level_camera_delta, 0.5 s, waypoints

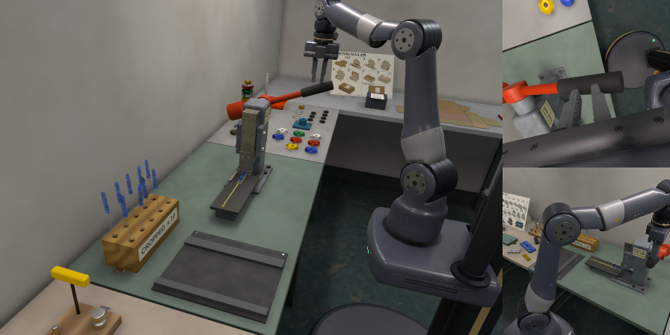R 249 293 1261, 0 100 0, 96 0 -29, 18. Base. Camera 660, 3 46 89, 100 -6 0

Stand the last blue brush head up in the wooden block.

R461519442501500500500 B500500500
